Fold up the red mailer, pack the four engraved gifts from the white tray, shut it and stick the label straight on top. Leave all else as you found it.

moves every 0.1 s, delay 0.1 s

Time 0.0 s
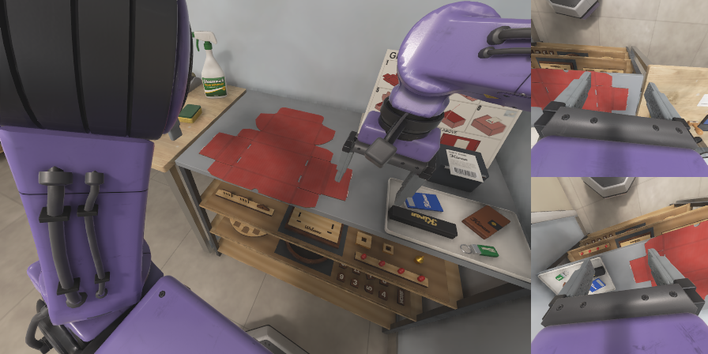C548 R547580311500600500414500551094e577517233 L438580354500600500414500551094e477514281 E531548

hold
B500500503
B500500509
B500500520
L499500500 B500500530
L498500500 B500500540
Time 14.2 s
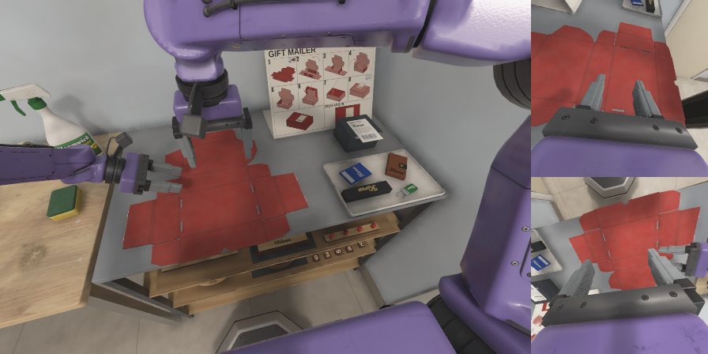C552 R478579321500600500402500479094e554516285 L442619339582553521524500403050e399535264 E488551

L521509488495506497500e487515503
L530513483493509495500e479525503
L535513480492511494500e473533502
L536511480493512494500e469541500
L532507482495511494500e465547496
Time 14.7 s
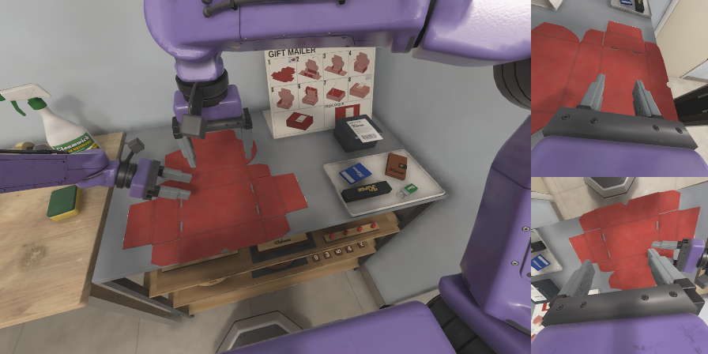C552 R478579321500600500402500479094e554516285 L450623334586550511516493402050e395540265 E488551

L523503488498509496500e464551491
L510499496500504498500e464552485
L496496505503499500500e466551479
L482494513505494503500e469546474
L471494518507490505500e473543472
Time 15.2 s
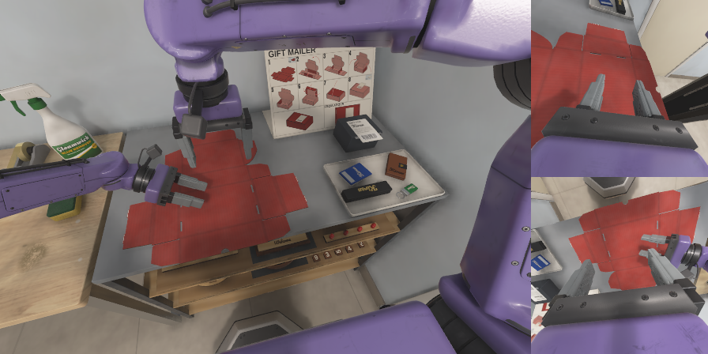C552 R478580321500600500402500479094e554516285 L458625330589546499505489401050e381559262 E488551

L463495521507487506500e477535470
L461496520507487506500e482528473
L464496517505488506500e487521478
L473497512504491504500e491514483
L484498507502494503500
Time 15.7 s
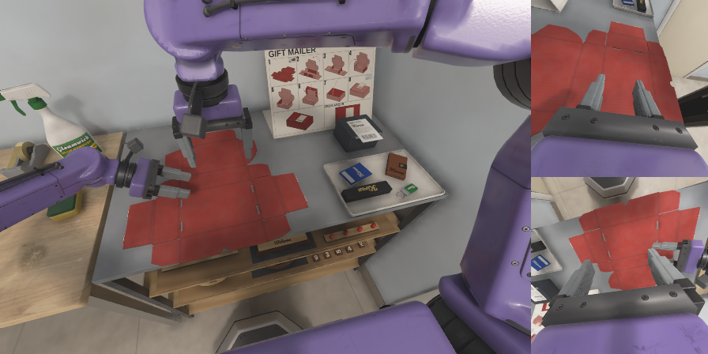C552 R478579321500600500402500479094e554516285 L446623337584551516520498402050e373572252 E488551

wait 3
L500500500
hold
hold
R501502500500498499500
R502510500501493497500e499505507
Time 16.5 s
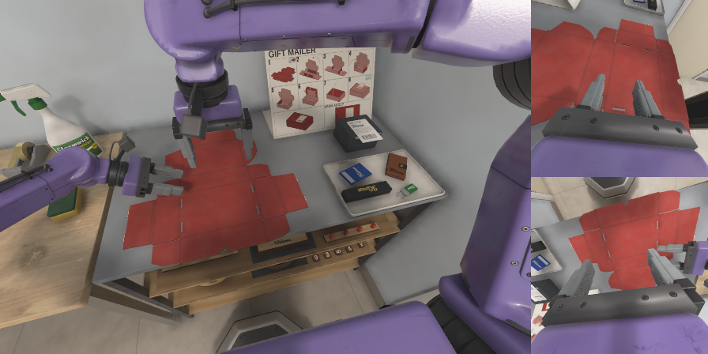C552 R478580321500600500402500479094e554516285 L442622339582553521525500403050e372574249 E488551

R503524501502484493500e497511516
R503539501503472489500e495519526
R503552501504461486500e492528535
R499559500505450485500e491537542
R494562498506442486500e491545546
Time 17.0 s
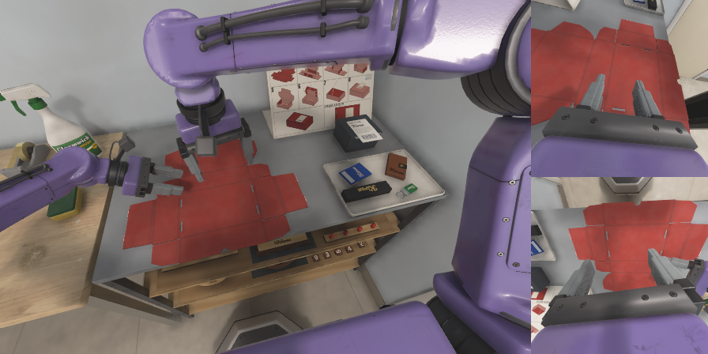C552 R479589321509600504410510457094e552520292 L442622339582553521525500403050e372574249 E488551

R486560497508436489500e491553547
R478554495509435492500e492558545
R470545493511437496500e493562541
R465534491511442500500e495561535
R464523490512450503500e497558528
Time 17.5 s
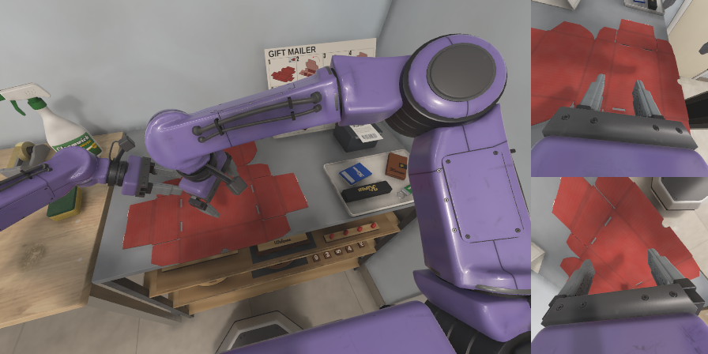C552 R474611320514596524471527408094e549540309 L442622339582553521525500403050e372574249 E488551

R467513491511459505500e499551521
R474506493509470505500e500539514
R482502496507481504500e501526509
R490501498504490503500
hold
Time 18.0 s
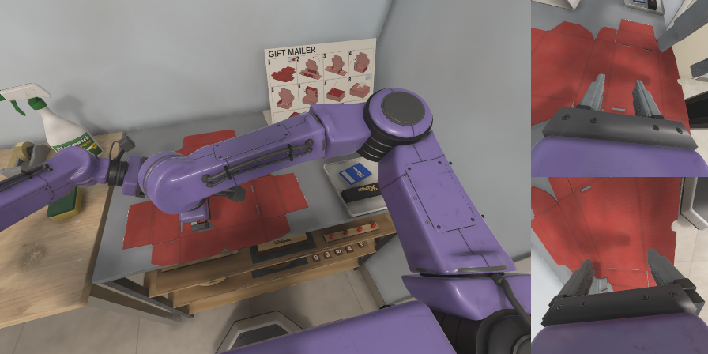C552 R463617317493592538520539410094e547558317 L442622339582553521525500403050e372574249 E488551

hold
R500500499
hold
hold
R500513500500500500466 L502510500
R500526500 L504519501
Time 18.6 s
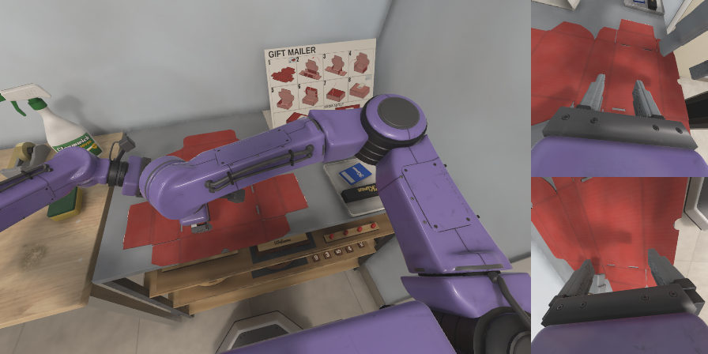C552 R462618317490591540522541412094e548560317 L442622339582553521525500403050e372574249 E488551

R500538499e499522505 L506528501
R501541499 L507530502
R501531499 L506523501
L504514501
R500507500 L501505500500500500500
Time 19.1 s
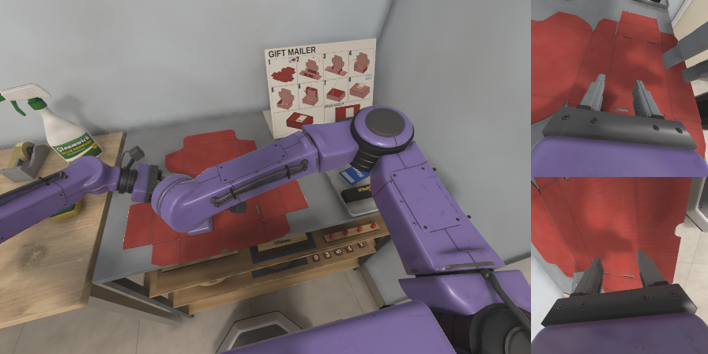C552 R462629317490591540523541411060e547566318 L444631339582553521525500403050e373577252 E488551

hold
R500501500 L500500500
hold
R500501500
R499507500 L500504500
R499514499 L499507499
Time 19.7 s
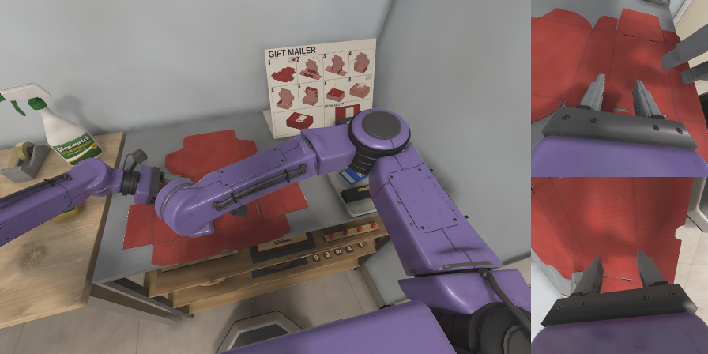C552 R462631317490591540523541412060e546567319 L444632339582553521525500403050e373577252 E488551

R499519499 L499508499
R499521499e497513501
R499515499
R500509499 L501501500
R502504494 L508501502
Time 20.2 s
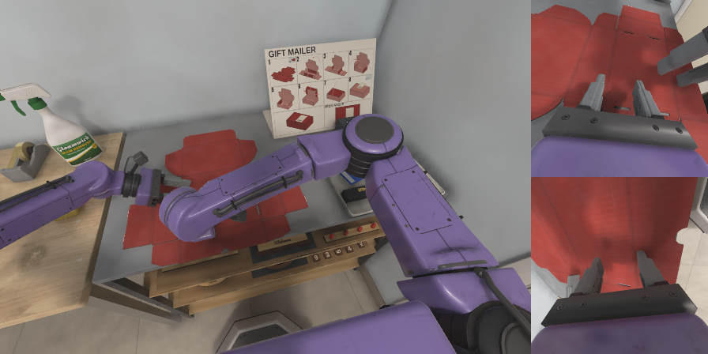C552 R461637316490591540523541412059e545570319 L444634339582553521525500403050e373578252 E488551

R503504487 L516503505
R505504481499500500500 L523504506
R506504479e497498499 L525505506
R505504483e499501500 L519506504
L512509503
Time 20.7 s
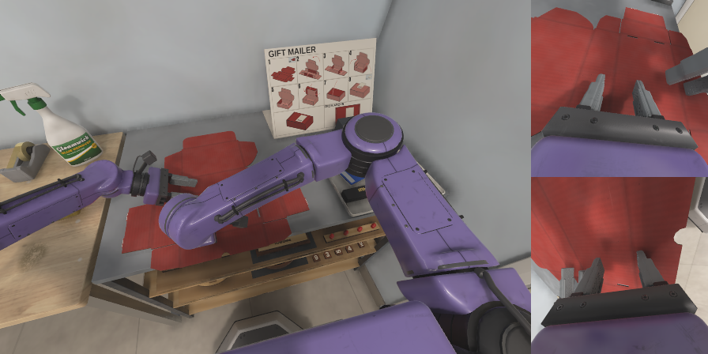C552 R462637313490591540522541412058e545569319 L449635340582553521525500403050e375578256 E488551

L505510501
L501511501
hold
hold
hold
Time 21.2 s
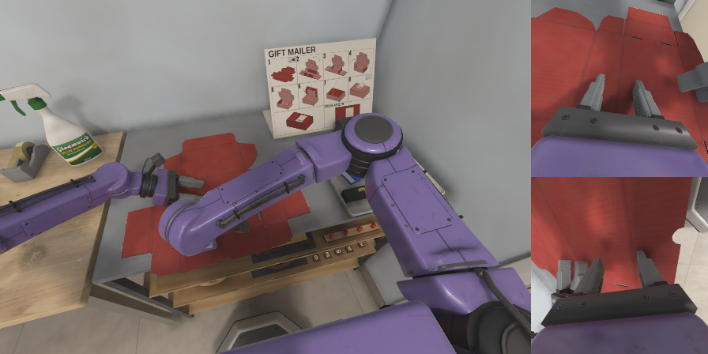C552 R463637311490591540522541411058e545569319 L452638342582553521525500403050e376579258 E488551

hold
R504497489498500499503
R507491480497499499505
R510491468495499498500e499488498 L500505499
R512492463495499499500e499489498
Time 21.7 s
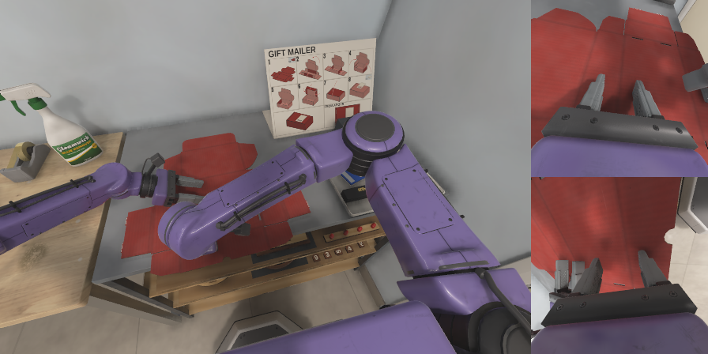C552 R464636307490592538523539411063e545568319 L452638342583552521525500403050e376579258 E488551

R513499462495499499500e497492498
R512506464497499499500e493497498
R508518477502499500500
R503528491507500502500
R499527503510500503500
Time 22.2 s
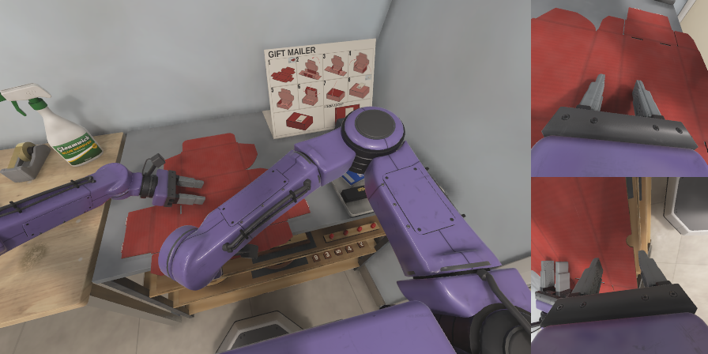C552 R468637295490593535524537410063e543566318 L452638342583552521525500403050e376579258 E488551

R497519509510500503500
R496509514
R496502517504500501491e502504501
R497493514e505500501
R498484509501500500488e506496501
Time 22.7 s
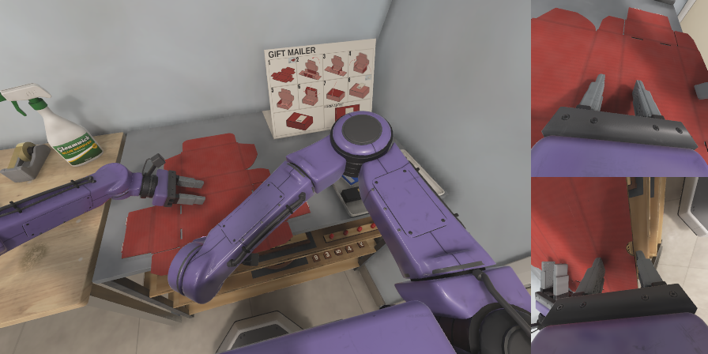C552 R467643298488589545523546414054e540567318 L452638342583552521525500403050e376579258 E488551

R498477507499500500500e506489499
R498474506496500499489e509489500
R497475509492500498500 L499506500500501501500
R497477512489500497494
R496480516485500496500
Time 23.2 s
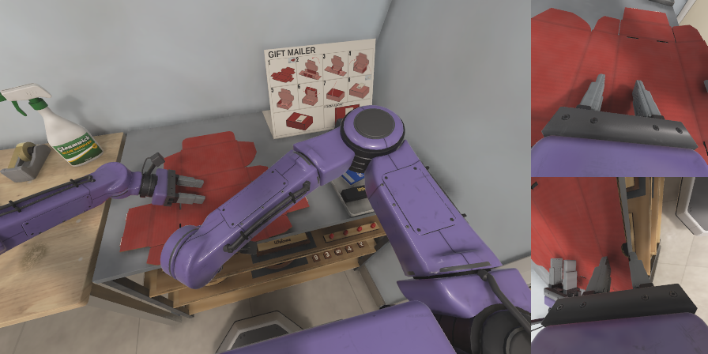C551 R466636300489591541524542412029e543565318 L452637342583552521525500403050e376579259 E488551

R495484518483500496491
R495489516482500496500e512510504
R496493511483500496500e507510503
R498496506488500497500e504508502
R498497504493500499479
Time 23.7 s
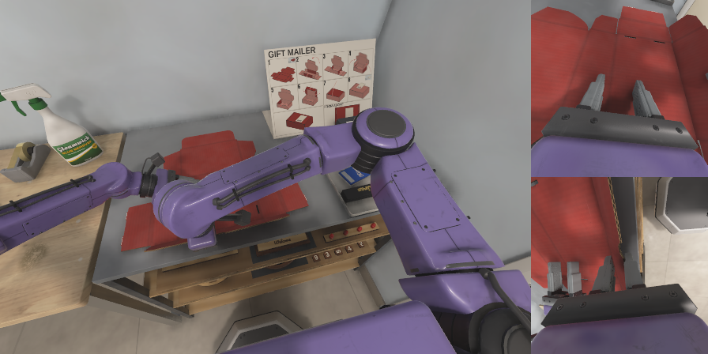C552 R465631305494598520526521406021e547567319 L452638342583552521524499403050e376579259 E488551

hold
R499500500498500500500
hold
L499503498
L491493497e496499492
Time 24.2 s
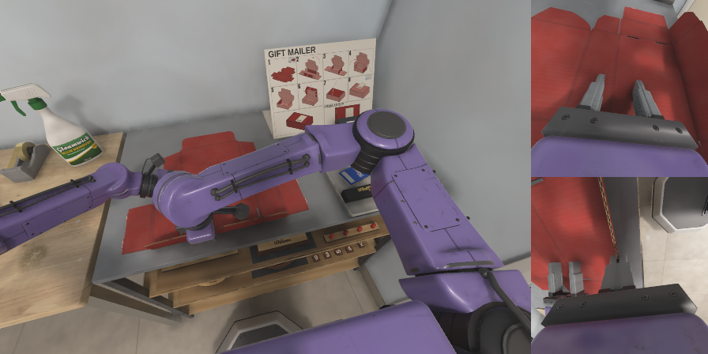C552 R465630306495598518525519405003e548567319 L452638342583552521524500403050e376579258 E488551

L480481495498500500510
L465470494491499495500
R501498497 L453463494482498489509
R502486496 L445462495475496485500
R502471495 L443463496471496483505
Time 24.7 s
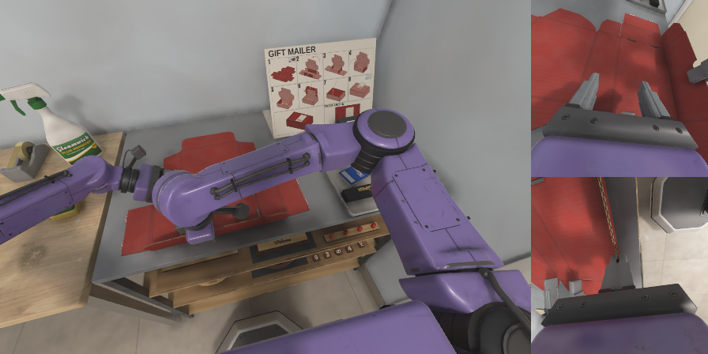C552 R465629305495598517526518405002e548567319 L442630340585550517525489404069e373577254 E488551

R504458493499501500500e504473495 L447469498470496482500
R506453488499502500500e504469493 L454477500470497481500
R508452485499503500500e506469492 L463488502470496481500
R510452483e506467490 L471497504469496481500
R510452483500503500500e506467489 L476504505469496481500
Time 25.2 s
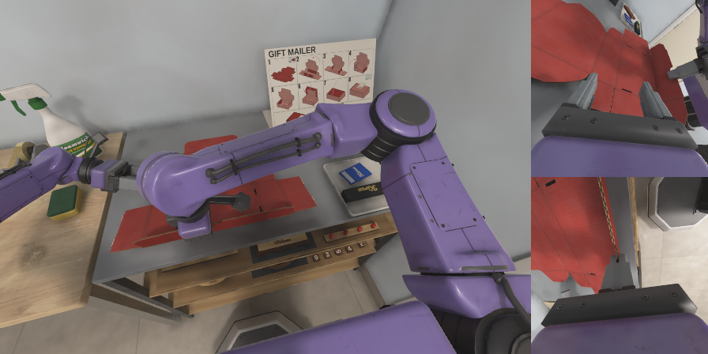C552 R467614302495598517523518404002e550558317 L424620339594532506523447418074e374577255 E488551

R510454483e506468488 L479507505471496482500
R507466487e504478491 L485506504479497487500
R504480492499501499500e502487494
hold
hold
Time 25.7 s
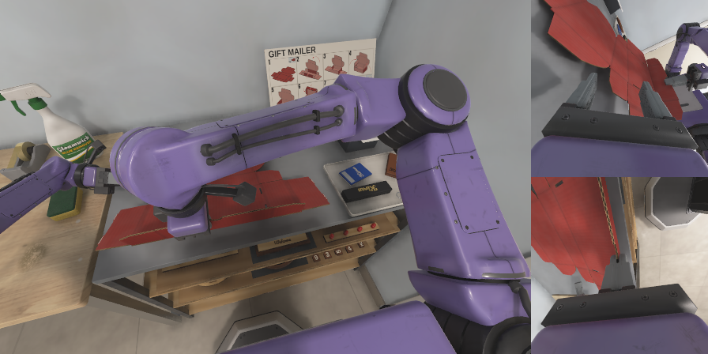C552 R470600297496598517521518404002e552547314 L417622341599516502514422439074e379584263 E488551

L500501500499500499500
L500500500
hold
hold
L511507501
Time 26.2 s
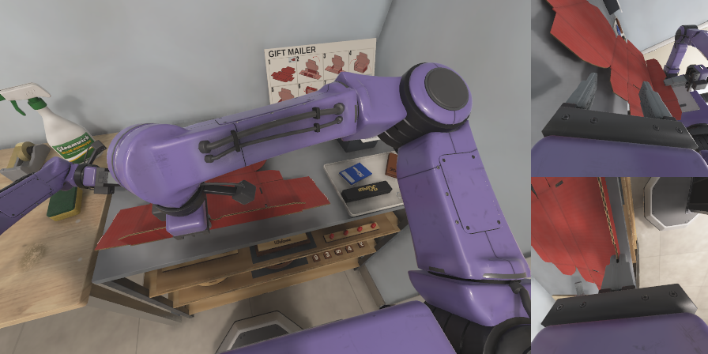C552 R470600297496598517521517404002e552547313 L417622341599514502513421440074e379584263 E488551

L521514502500500500497
L531518502
L536518502
L538514502e502504502
L540511502e502504502
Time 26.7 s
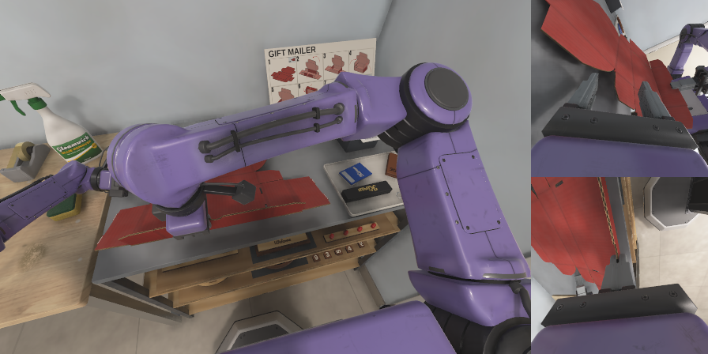C552 R470600296496598517521517404002e552547313 L426627342599514502513421440071e380585264 E488551

L541508501
R500502500 L540507501500500501481
R500511501498500500500 L529504503
R500523502497500499500 L517501507500501501482
R499532504496499499500 L506499510500502501500
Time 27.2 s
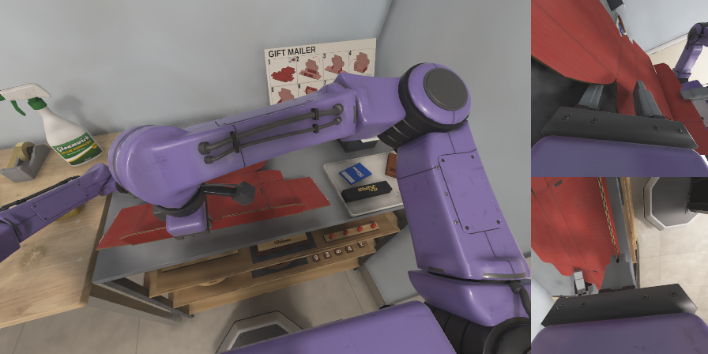C552 R470601297497599516520517403002e551547313 L440630342599515502513421440040e381586265 E488551

R498537506496498500500e499527511 L502498512500502501490
R497539508496498500500e499531512 L501497512500502502500
R497539510496499500500e499532511 L501496512500502502490
R497539512496499499500e500532510 L500496512500502502490
R497539515496498499500 L500496513500502501494
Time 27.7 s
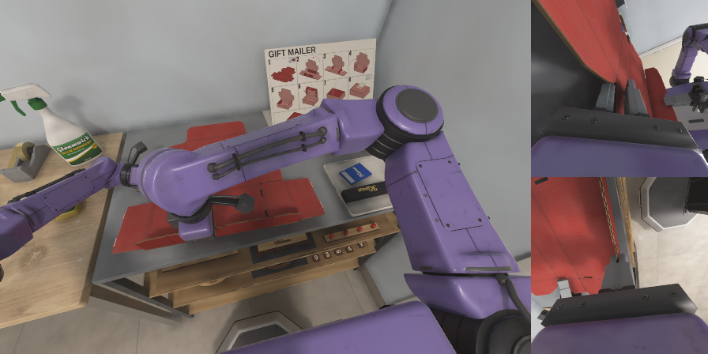C552 R469616299498599512520512403002e551556317 L440630347599517499513421440020e385586270 E488551

R496539518496498499500 L499497513500502501497
R496537519496498499500 L500497513501503502497
R496527517496498500500 L500497512505502503500
R497516514e501518503 L500497511509502504495
R498507511497499500500 L499496509513501504497
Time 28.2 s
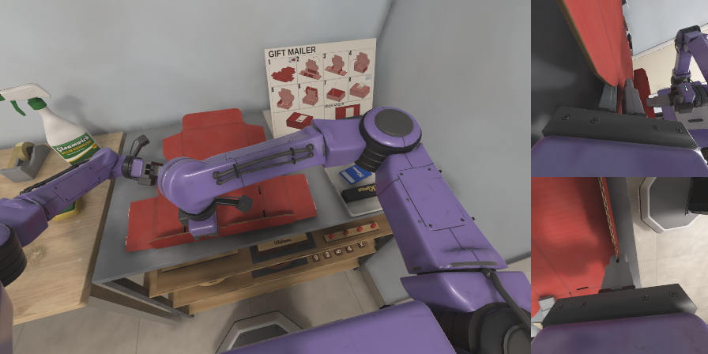C552 R468629306498600507521507402002e550566319 L440629351598519497513422439013e390587275 E488551

R498502510 L499497507515501504497
R498501510497499499500 L500497505516501504500
R497501511 L500499504516501505496
R497502511498499499500 L500499503516501505500
R497501511 L500499502517501506500
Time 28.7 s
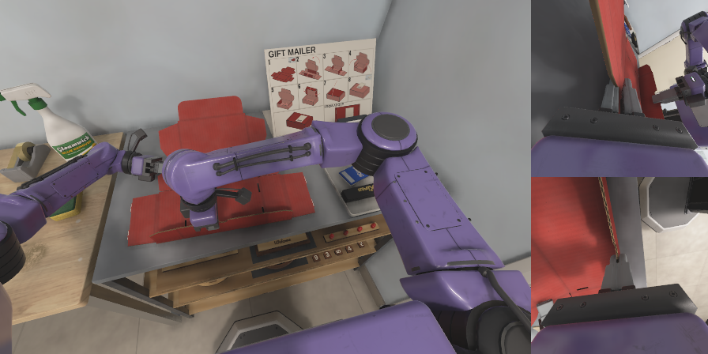C552 R467630310499600504520504402002e551569320 L440627354597525499516435425010e390586276 E488551

R498501512499498499500 L501500501521501506500
R498502512499498499500 L501500500525501507500
R497502513499498499500 L502501498528501508500e482494482
R497501513 L502501497529501509500
R497501513500499499500 L502502497529501509500
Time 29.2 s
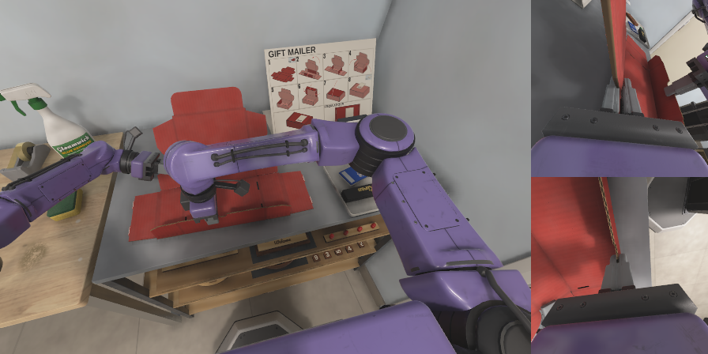C552 R466629314499600501521501402002e550570320 L439627354595532507520461410009e386582272 E488551

R497501513500499499500 L502502496529501509500
R497501513 L503502496530501508496
R497501512499499499500 L503502495528501508500
Re497504500 L505502495520501506500
L506501495
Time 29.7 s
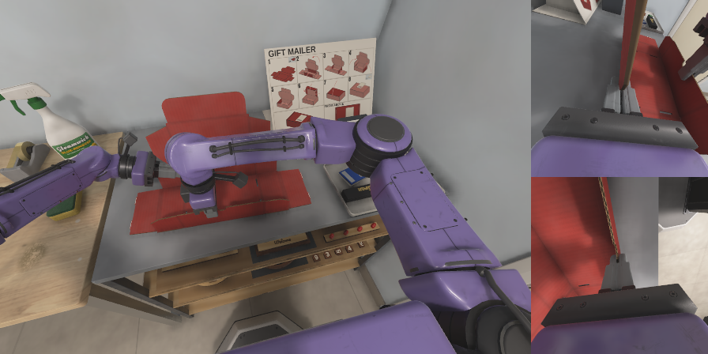C552 R465629319500600499520499402002e549570320 L440627353591537520522499402007e379581264 E488551

hold
R499501502501498500500
hold
L504501499499501500500
L504501499
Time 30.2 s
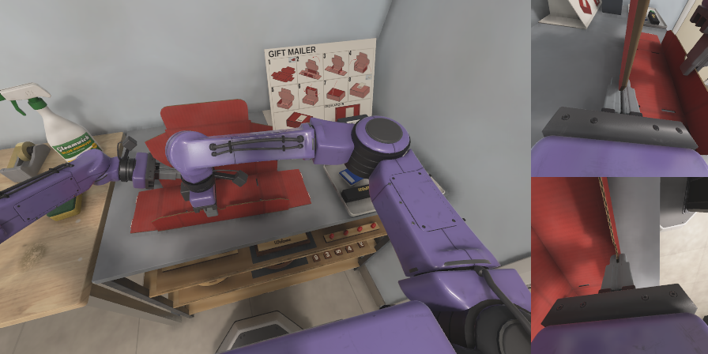C552 R465629319500600499520499402002e549571320 L440628352590537523522506403006e378581261 E488551

hold
hold
R499502501501498500524
hold
hold
hold
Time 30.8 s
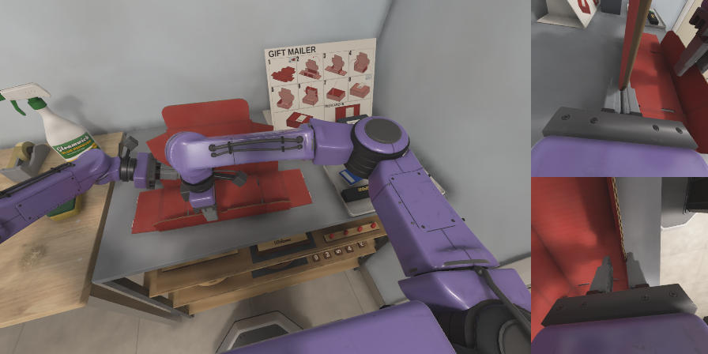C552 R465630319500600499521499402027e549571320 L441628352590537522521505402006e378581261 E488551

R500499502
R498496509501501500500
R496495519500503500500
R495496527e495501499
R494500530e494505499
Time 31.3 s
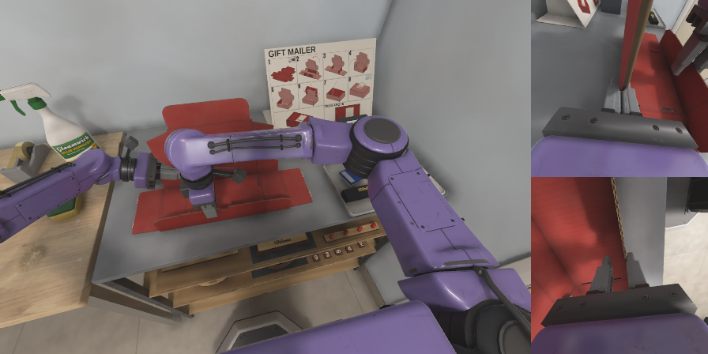C552 R464629322500600499520499402027e548571320 L441628352590537522521505402006e378580262 E488551

R494506531e492509499
R494511528501501501500e492512500
R496511521 Le500502500
R499504511
R510487500
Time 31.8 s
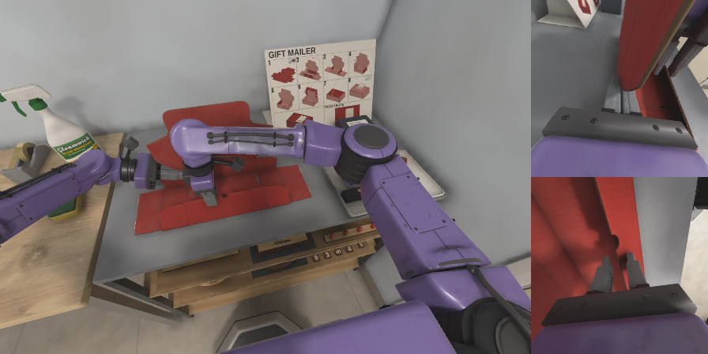C552 R462632332500600499519499402027e545575319 L441628352590537522521506402006e378581262 E488551

R522469490
R538463480
R551468472e553476501
R560478465500500499503e561481498
R563486461e562488495
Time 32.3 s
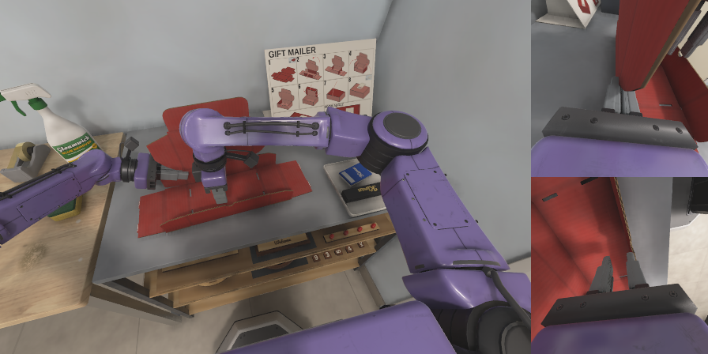C552 R473622327499600500518500402026e555569320 L442628352590537522521505402006e378581261 E488551

R564491459e563490491
R565496459e563493487
R567503465e566500483
R570511472e568507478
R569520481e568516474
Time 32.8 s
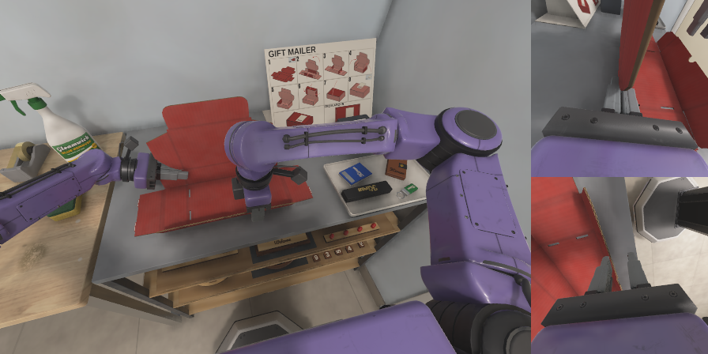C552 R497620313499600501518501402030e579565317 L441628352590537521521505402006e378581261 E488551

R564530488e562523472
R548544498e547529477
R530553507e527531486
R511545518e508527497
R497528526500500500515e494517504
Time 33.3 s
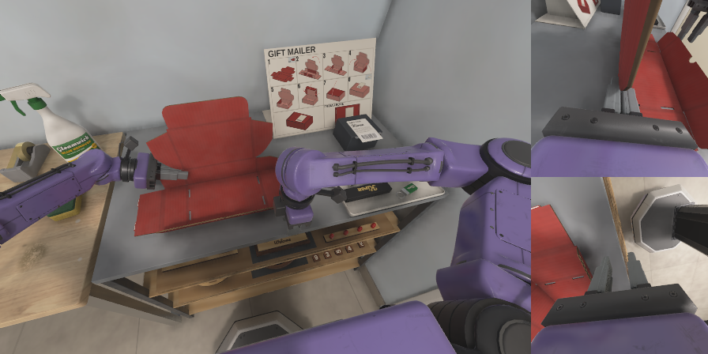C552 R516633311500600500518500402030e600574308 L441628352590537521521505402006e378581261 E488551

R487512529
R481504528500500500529
R475501524
R471500520500500500503
R467499516
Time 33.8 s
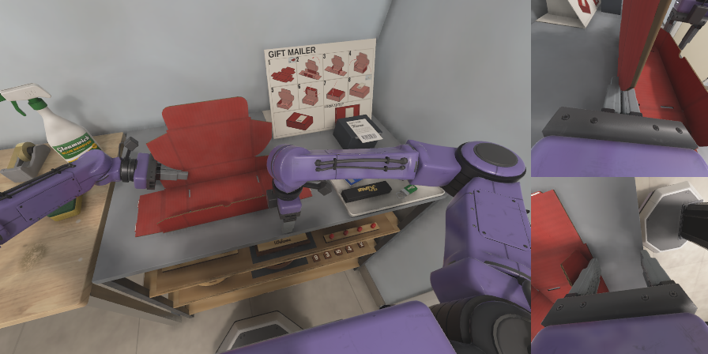C552 R511639321500600499518499402073e595578311 L441628352590537522522505402006e378581261 E488551

R464499512501500500494e466502516
R464499510
R464500508501500500481
R465500503
R468500497500500501466
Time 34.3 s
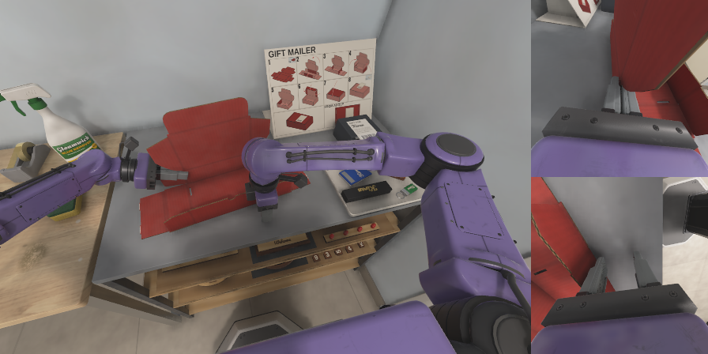C552 R498639326501600500518500402047e582578317 L441628352590537522522505402006e378581261 E488551

R477500494
hold
hold
R499496500
R502478502e503490499
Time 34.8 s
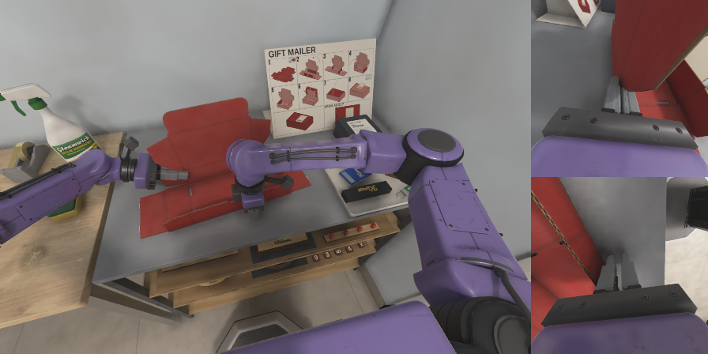C552 R491639324500600500518500402013e575577319 L441628352590537522521505402006e378581261 E488551

R505457504500500500540e507478497
R507440508500500501540e511470495
R510436512499500504534e515471493
R519450524498500511500e533490489
R530470537496500519494e549513484
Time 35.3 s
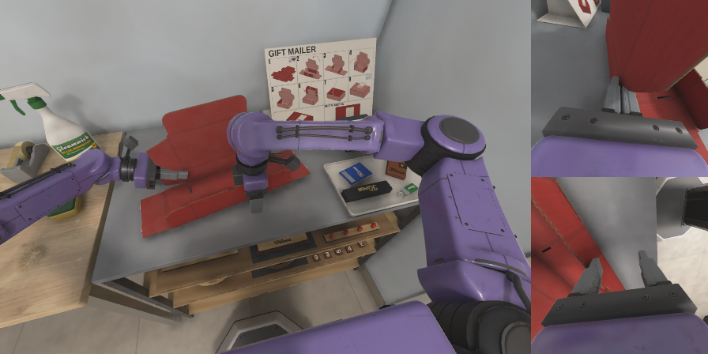C552 R493622327498600499518500402064e577570318 L441628352590537522522505403006e378581261 E488551

R540487548496500524500e562528477
R545495553495500527493e561533473
R546498554495500528500e554531470
R544498551496500527500e542527473
R533498538497501520500e530518479
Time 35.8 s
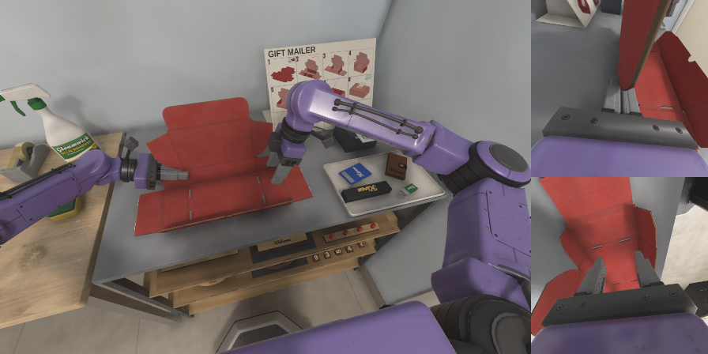C552 R507617344466594493519499402052e597577310 L441628352591537522521505402006e378581261 E488551

R520499523
hold
hold
hold
hold
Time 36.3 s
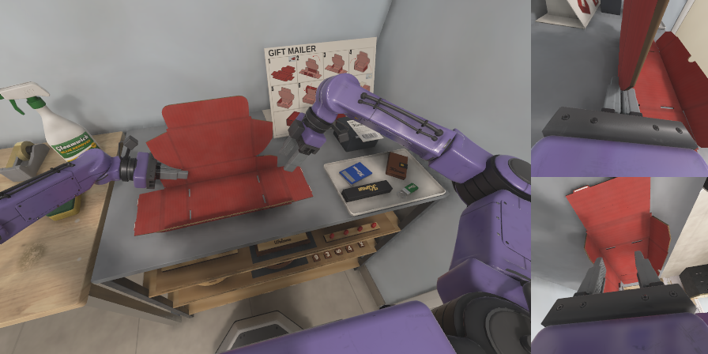C552 R514615352454588491518500402052e604581305 L442627352591536521521505402006e378581261 E488551

R501503482505500493497
R502506463509499485496
R502507446513499479500
R503507440515499476500e501486499
R503507439515499475500
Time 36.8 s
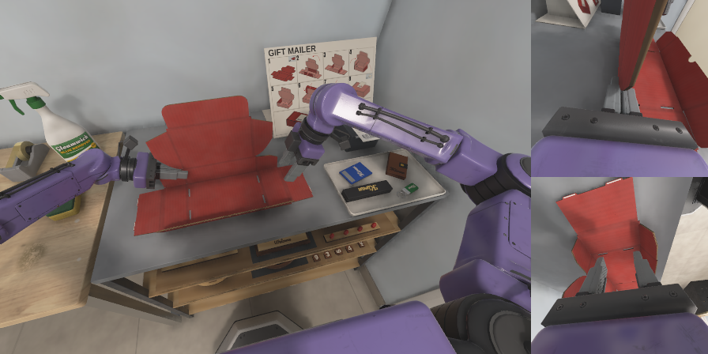C552 R514617342467594499519506402048e606579304 L441627352591537521521505402006e378581261 E488551

R503510443515499475496
R501521459514499480500
R498533478513499486493
R497535495511499492500
R497532504508500497493e494515505 Le500500500
